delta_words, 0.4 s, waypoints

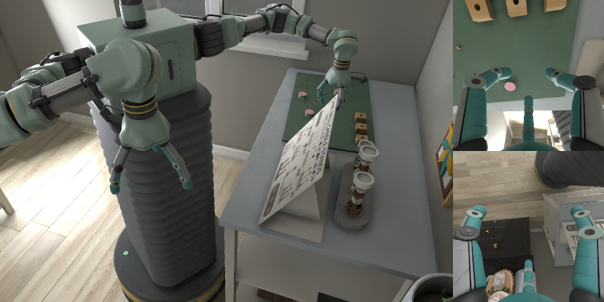R -154 486 511, 0 100 0, 82 0 57, 142, tips 0 -82 147, 71 41 147, -71 41 147. L 418 723 1154, 0 100 0, 14 0 -99, 64, tips 0 40 147, 35 -20 147, -35 -20 147. Base. Camera 857, 0 65 76, 100 0 0

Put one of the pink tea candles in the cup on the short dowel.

R right 0t500500500 L left 58 down 70 away 94 tipaway 0 open 1t500500500i500501500m500500500 B500500500
